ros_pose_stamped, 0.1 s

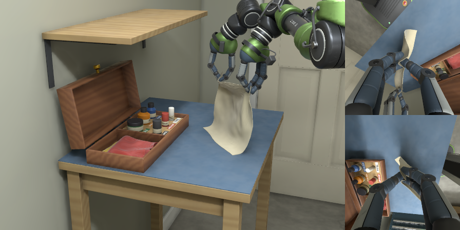R 388 -129 194, 9 -11 -99, -99 -6 -8, 0, tips 0 -4 146, 12 5 147, -12 6 147. L 269 7 203, 11 -13 -99, 75 66 0, 0, tips 0 2 145, 12 -6 147, -12 -3 146. Base. Camera 86 1276 559, 30 -89 -33, -95 -32 0
right_pose: {position: {x: 0.3875, y: -0.1288, z: 0.1943}, orientation: {x: 0.724, y: -0.686, z: 0.069, w: 0.009}}
right_gripper: {position: 0.0000}
right_thumb: {thumb_x: 0.0000, thumb_y: -0.0038, thumb_z: 0.1459}
right_index: {index_x: 0.0115, index_y: 0.0048, index_z: 0.1474}
right_middle: {middle_x: -0.0115, middle_y: 0.0055, middle_z: 0.1472}
left_pose: {position: {x: 0.2692, y: 0.0070, z: 0.2031}, orientation: {x: 0.411, y: 0.908, z: -0.036, w: 0.075}}
left_gripper: {position: 0.0000}
left_thumb: {thumb_x: 0.0000, thumb_y: 0.0022, thumb_z: 0.1453}
left_index: {index_x: 0.0115, index_y: -0.0055, index_z: 0.1473}
left_middle: {middle_x: -0.0115, middle_y: -0.0029, middle_z: 0.1461}
base: {forward: 0.0000, left: 0.0000, turn_left: 0.000}

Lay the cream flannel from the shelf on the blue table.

right_pose: {position: {x: 0.3676, y: -0.1443, z: 0.1714}, orientation: {x: 0.718, y: -0.692, z: 0.078, w: 0.009}}
right_thumb: {thumb_x: 0.0000, thumb_y: 0.0261, thumb_z: 0.1263}
right_index: {index_x: 0.0115, index_y: -0.0198, index_z: 0.1336}
right_middle: {middle_x: -0.0115, middle_y: -0.0178, middle_z: 0.1340}
left_pose: {position: {x: 0.2493, y: -0.0076, z: 0.1802}, orientation: {x: 0.410, y: 0.907, z: -0.043, w: 0.081}}
left_thumb: {thumb_x: 0.0000, thumb_y: -0.0257, thumb_z: 0.1263}
left_index: {index_x: 0.0115, index_y: 0.0181, index_z: 0.1336}
left_middle: {middle_x: -0.0115, middle_y: 0.0177, middle_z: 0.1340}
base: {forward: 0.0000, left: 0.0002, turn_left: 0.000}
